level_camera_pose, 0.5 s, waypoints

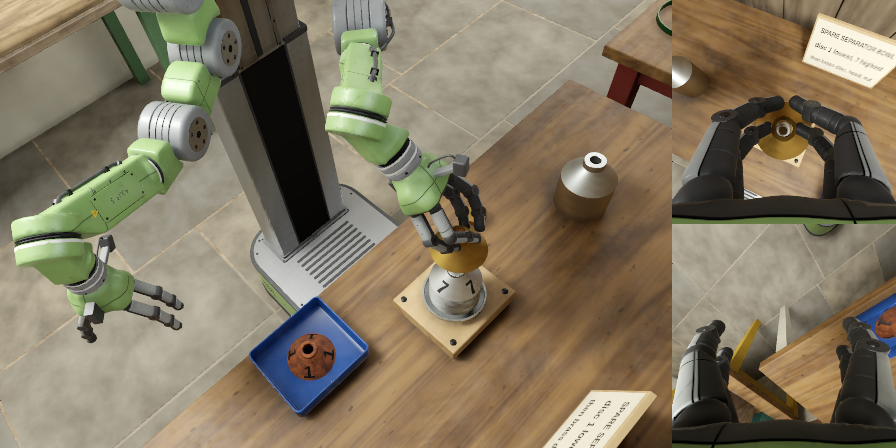R -454 785 387, 0 100 0, 100 0 9, 126, tips 18 -74 147, 18 74 147, -18 74 147, -18 -74 147. L 105 694 455, 58 77 -28, -44 0 -90, 4, tips 19 13 143, 18 -8 142, -18 -20 146, -18 21 146. Base. Camera 943, -11 81 57, 99 14 0
R387696347500600500600500509126t500500500i500500500m500500500r500500500 L526674364558577472456500410004t500500500i500500500m500500500r500500500 B500500500

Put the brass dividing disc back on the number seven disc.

L526683364558577472456500410004m500514495r500486496
